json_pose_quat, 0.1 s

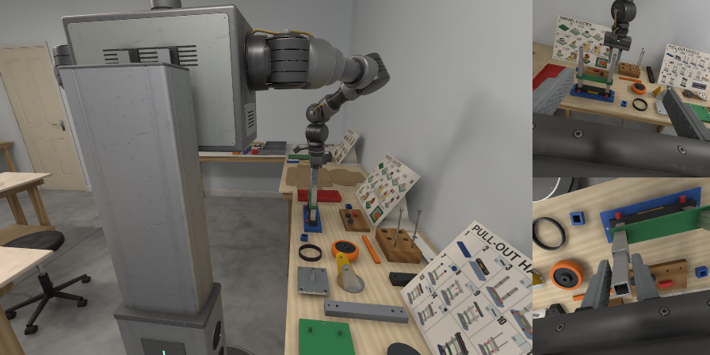R 480 -366 996, 0 0 -100, 100 0 0, 26. L 469 73 1188, 0 -99 -15, -100 0 0, 110. Base. Camera -522 -293 1353, 94 13 -33, 13 -99 -2
{"right": {"position": [0.480, -0.366, 0.996], "rotation": [0.002, 0.706, 0.708, -0.001], "gripper": 0.026}, "left": {"position": [0.469, 0.073, 1.188], "rotation": [0.459, 0.538, -0.537, 0.461], "gripper": 0.110}, "base": [0.000, 0.000, 0.000]}

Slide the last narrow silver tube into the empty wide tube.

{"right": {"position": [0.480, -0.366, 0.999], "gripper": 0.028}, "left": {"position": [0.469, 0.072, 1.188]}}
